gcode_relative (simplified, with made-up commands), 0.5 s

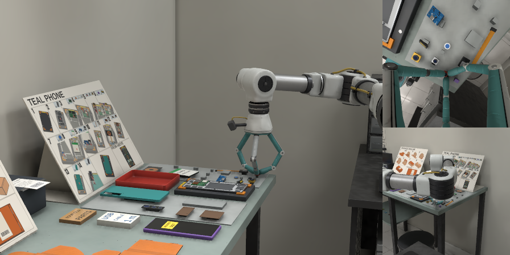R 479 -313 -11, 0 0 -100, 5 -100 0, 9, tips 0 -10 166, 10 5 167, -10 5 167. Base. Camera 153 1343 476, 30 -93 -19, -95 -30 0

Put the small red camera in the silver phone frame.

G91 G1 X0.3 Y0.9 Z11.0 A0.0 B0.0 C0.0 S0.0
M100 (thumb) 0.0 3.3 -1.9
M100 (index) -3.9 -2.1 -1.9
M100 (middle) 3.2 -1.9 -1.1
